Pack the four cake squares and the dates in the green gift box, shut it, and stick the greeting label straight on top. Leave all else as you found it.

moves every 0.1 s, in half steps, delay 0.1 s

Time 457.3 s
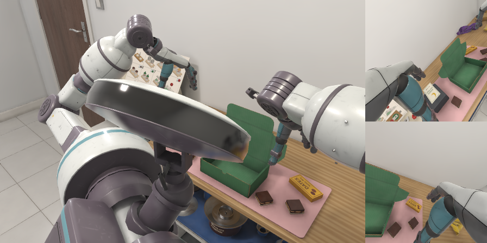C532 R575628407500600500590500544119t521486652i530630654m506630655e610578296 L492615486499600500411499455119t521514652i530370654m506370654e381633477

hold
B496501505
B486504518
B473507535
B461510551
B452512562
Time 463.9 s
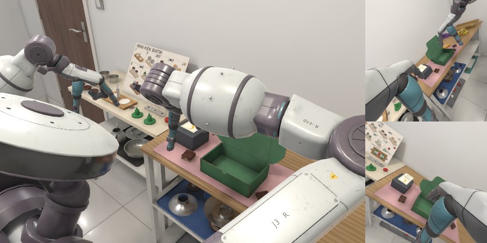C532 R500628431500600500568500573119t521486652i530630654m506630655e571578339 L423624468511599493404508473085t521514652i522371653m509446593e302636439

L547510481498526489500e516502518
L547508481499526487500e515502516
L547506481499524487500e516502518
L547506481498524486500e515500516
L546506482498522486500e514498515
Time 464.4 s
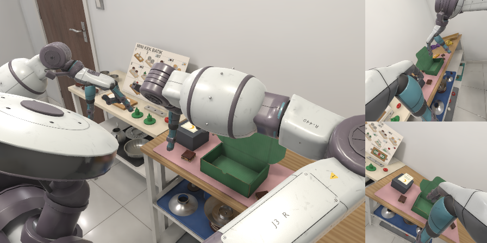C532 R500628431500600500568500573119t521486652i530630654m506630655e571578339 L436626462519598488402518496085t521514652i522371653m509446593e306635444

L543506482499522484500e516498515
L543504482499520484500e512498513
L543504482499520484500e514498515
L542504483499518484500e512496513
L539504486498516486500e512498513
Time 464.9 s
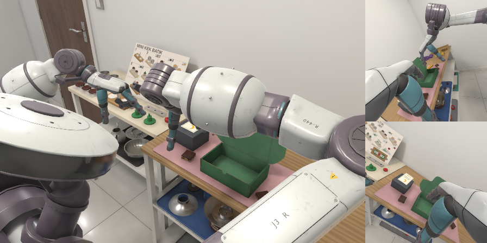C532 R500628431500600500568500573119t521486652i530630654m506630655e571578339 L448627458528594483406531514085t521514652i522371653m509446593e310633448

L537504487498514486500e511496512
L536504489499512484500e508498509
L534504490499510484500e507496507
L531502493499510484500e507494507
L528502495498508486500e511496509
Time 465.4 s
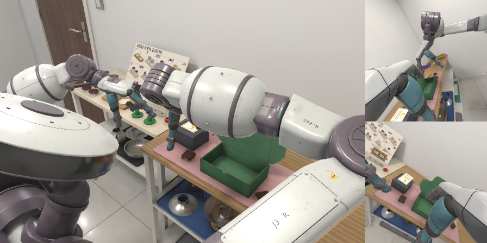C532 R500628431500600500568500573119t521486652i530630654m506630655e571578339 L457628454538590479413543524085t521514652i522371653m509446593e312629451

L528504498498506486500e505494506
L527504500499504487500e505494506
L525504501499504487500e505492506
L524504502499502487500e504492504
L521504505500500489500e501486501
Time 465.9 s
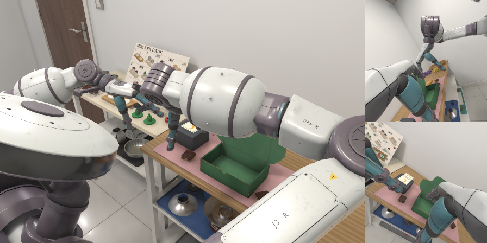C532 R500628431500600500568500573119t521486652i530630654m506630655e571578339 L464629454546585476419552527085t521514652i522371653m509446593e314628453

L520506506502500490500e499488501
L517506506500498492500e501486501
L515508508500498492500e497490500
L512504510500498492500e500488500
L512506510500498492500e500490500
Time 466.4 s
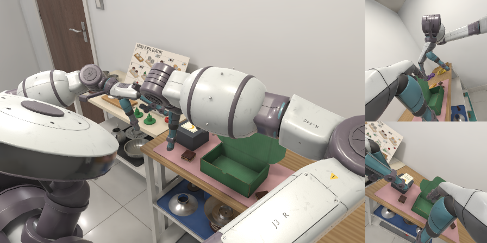C532 R500628431500600500568500573119t521486652i530630654m506630655e571578339 L469630456554581477423559527085t521514652i522371653m509446593e314625453

L510506510500496492500e497490497
L510506510500496494500e496494498
L507508510500496494500e499492499
L507504510e497492500
L505506509500496497500
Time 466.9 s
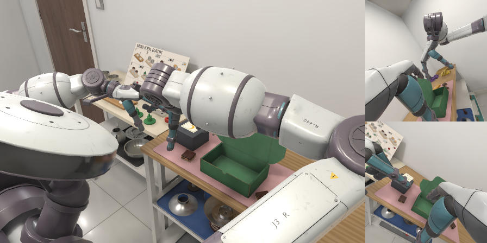C532 R500628431500600500568500573119t521486652i530630654m506630655e571578339 L471632459559578479426562525085t521514652i522371653m509446593e314623453

L505502509500496497500
L503504506500498497500
L503502506500498497500
L503502503501498499500
L501502501
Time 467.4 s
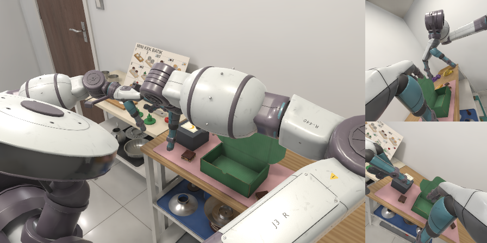C532 R500628431500600500568500573119t521486652i530630654m506630655e571578339 L472633461561577480427564523085t521514652i522371653m509446593e314623453

hold
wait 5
Ri498500500m500488500
Ri495500500m500458491
Ri493500499m501434464
Ri494500499m503443446
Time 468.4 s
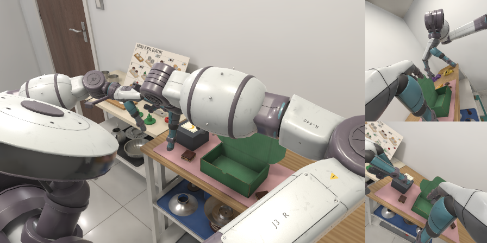C532 R500628431500600500568500573113t521486652i528629654m506611653e571578339 L472633461561577481427564523085t521514652i522371653m509446593e314623453

Rm501471457
Rm501493476
Rm501499490
hold
Rm500499498
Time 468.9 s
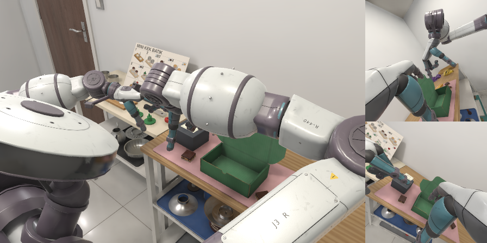C532 R500628431500600500568500573085t521486652i522629653m509555594e571578339 L472633461561577481427564523085t521514652i522371653m509446593e314623453

R504502499t500502501i500491502 L504502502t500498501i500509502
R520508495500496500500t500505501i500487502 L513510505501502504500t500495501i500513502e519518515
R541514489500492500500t500508501i500486501 L525520512505506512500t500492501i500514501e538538530
R570524481500488500500t500510501i500489500 L545532519511510520500t500490501i500511500
R592532475500486500500t500512501i500490500 L560544524513510526500t500488501i500510500
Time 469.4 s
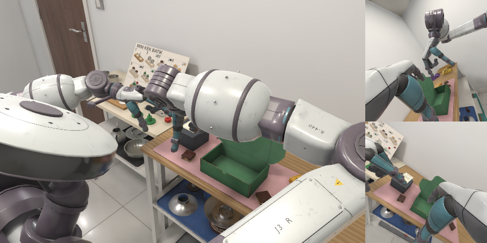C532 R505630430501600500565499576072t522492653i522614654m508554593e576582331 L476636462556580481424559527072t522508653i522386654m509446593e322631459

R601538474499482501500i500490500e546550400 L567550528514510530500i500510500
R600536473499480499500i500490500e539546398 L567552528517512530500i500510500
R599534471500480497500t500502498i500494500e532546399 L561554525519512529500t500498498i500506500
R599536471499478499500t500505499i500495500e528550398 L560556524519512529500t500495499i500505500
R600534473499476499500t500508499e522546398 L556560522520512528500t500492499
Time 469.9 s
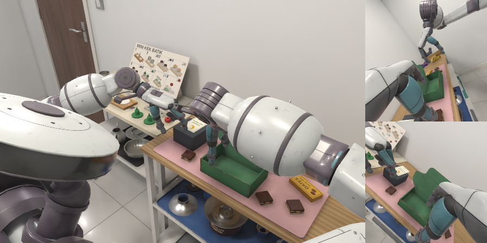C532 R532639422503600499552500586053t522504653i522600654m508554593e586595305 L491650470532594488416534543053t522496653i522400654m509446593e351642472

R602536471500474497500t500510500e515548402 L552568518522512529500t500490500
R600532473501474499500t500510500e509540404 L543570514520512528500t500490500
R600534470501472499500t500506500e503540412 L534568510520510525500t500494500
R599534471501472499500t500504500e500536418 L522552507516508518500t500496500
R596540471500472497500i500496500m500500499e499538428 L510534502511506512500i500504500m500500499
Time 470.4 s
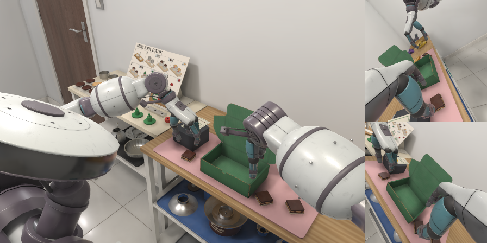C532 R558648415505600499529500596039t522517653i522598654m508554593e588606281 L502668474508600503417505555039t522483653i522402654m509446593e372645477

R594544472500474497500t500504500i500493500m500499496e497536440 L503514500t500496500i500507500m500500496
R590552474500476500500t499500500i499500500m501500500e496534449 Lt499500500i499500500m500500501
R584562476500476500500t499500500i500503500m500500501e496532457 L500500500t499500500i500497500m500500502
R574564480501478499500t500499500i500504500e496528469 Lt500501500i500496500
R552554485501484499500
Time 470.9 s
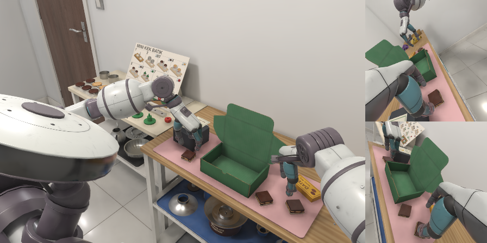C532 R582662408506600499505500600036t521519653i521597654m509554592e587614269 L502671475505600506418501557037t521481653i521403654m509446593e373644478

R529540490500490500500
R510520496499494499500
R503506500
hold
hold
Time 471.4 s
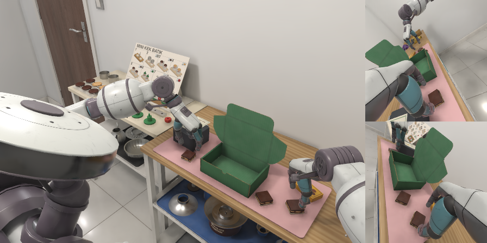C532 R588669406507600500498500600037t521518653i522597654m508554592e587617267 L502671475505600506418501557037t521482653i521403654m509446593e373644478

R501508499 L500508500
R501520499500498500500 L500520500
R503536497500494500500 L500534500
R503546497 L501544499500498500500
R501550499 L501546499
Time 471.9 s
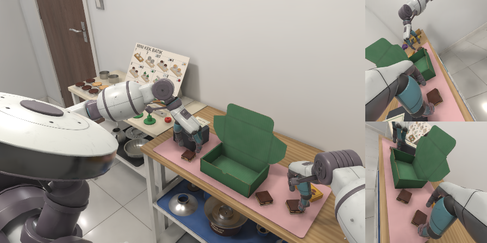C532 R588674406507600500496500600037t521518653i522597654m508554592e587619267 L502676475505600506418501557037t521482653i521403654m509446593e372647477

R500544500500498500500e500510497 L500540500
R500530500e500504497 L500526500
R500516500 L500518500
hold
hold
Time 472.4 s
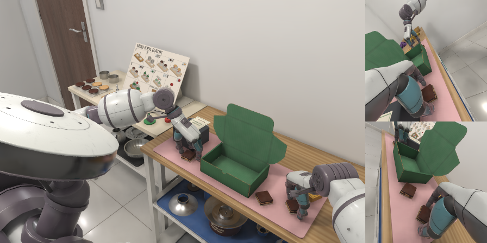C532 R588682406507600500495500600036t521518653i521597654m508554592e587621267 L502684474504600506417501556037t521482653i521403654m509446593e372650476

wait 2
Rt500502500i500499500 Lt500498500i500501500
Rt500506500i500496500 Lt500494500i500505500
hold
Ri500495500 Li500505500
Rt500505500 Lt500496500i501504500
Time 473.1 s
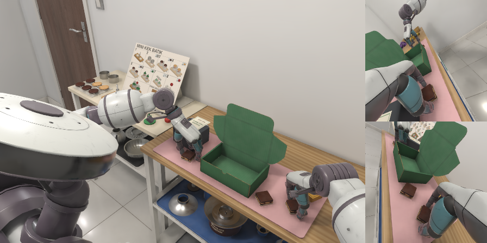C532 R588682406507600500495500600033t521521653i521596654m508554592e587621267 L502684474505600506417501556030t521477653i522407654m509446593e372650476

Li501504500
Rt500504500i500495500 Lt500496500i500504500
Rt500505500 Lt500496500i500504500
Ri501495500 Lt500501500i500504500
Rt501505500i501495500 Lt500498500i500502500m500500499
Rt501505500i501494500 Lt500494499i500505499m500500496
Rt500505500
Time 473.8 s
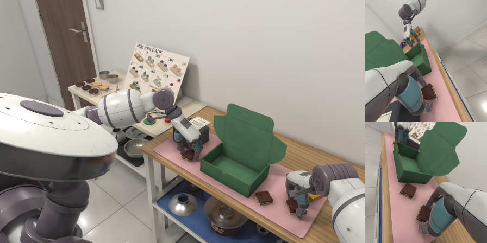C532 R588682406507600500495500600028t521525654i522594655m508554592e587621267 L502684474505600506417501556025t521474653i522412655m509446592e372650476

Rt500506500i500494500 Lt501493499i501506499m500500496
Ri500494500 Lm500500496
Rt501503499i501493499 Lm500500496
Ri501492499 Lt500494499m500500496
Rt501505499i501494499
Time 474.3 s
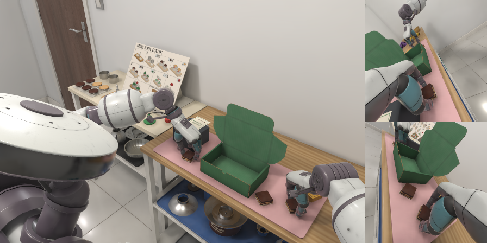C532 R588682406507600500495500600024t521528654i522591655m508554592e587621267 L502684474505600506417501556022t522472653i523413655m509446586e372650476

Rt501509499i501492499m500500497 Lm500500496
R499504499m500500496
R494492503500494500500m500500496
R487472509500486500500t500506499m500500496
R471446524501476499500m500500496
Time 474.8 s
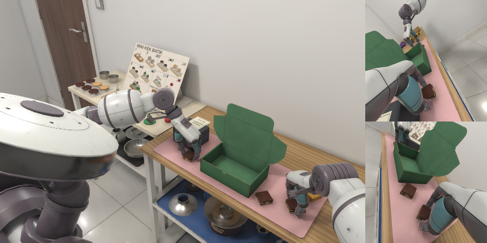C532 R587681406507600501492500600021t522530653i522589655m508554588e587621268 L503684474504600506417501556021t521471653i523414654m509446581e372650476

R453428541503468497500e507478543
R441430554503464497500t500506499m500500496e508476555
R438434563503464497500e509482571
R434446567502464496500e507486581 Le499498501
R432454571502464496500m500501498e504486589 L500502500
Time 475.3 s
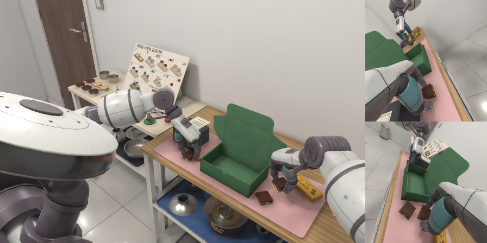C532 R574664419509599506463498593020t521531653i522588655m509554582e589616284 L502684474504600506417501556020t521470653i523414654m509446581e372650476

R433462578500464494500t501507499i501494499e499486602
R433480581499464496500e494492609
R440502583497464500500
R453524576497466503500
R470536555497474503500
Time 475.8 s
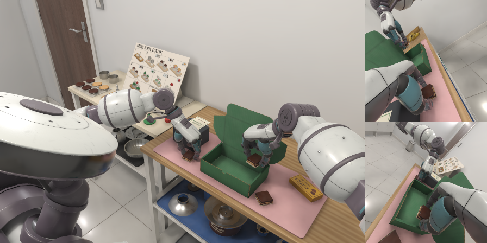C532 R557659440509599508434500575019t521532653i522587655m509555581e587616311 L502684474504600506417500556020t521470653i523414654m509446581e372649476

R485532533500482503500
R494518511
R499506501500498500500
hold
hold
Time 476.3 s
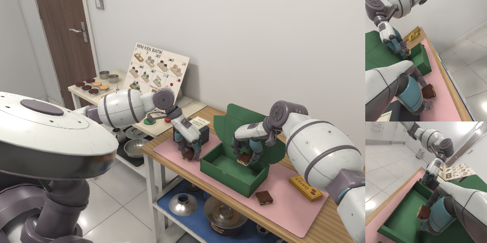C532 R554664446507599508426500567018t521532653i522587655m509555581e586620317 L503684474504600506417500556020t521470653i523415654m509446581e372649476

R503512500e501500499
R504528499e502506496
R504548499e500518500
R503558500e500526494
R501562499e500530494
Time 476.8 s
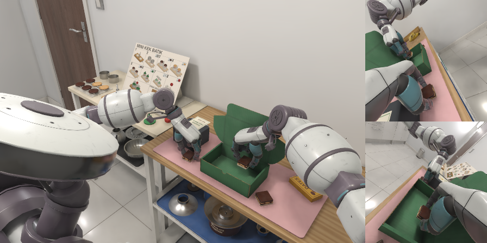C532 R555669446507599508426500567018t521532653i522587655m509555581e586621317 L503684474505600506417501556020t521470653i523415654m509446581e372649476

R501552499e500524494
R500532500
R500518500
hold
R500502500
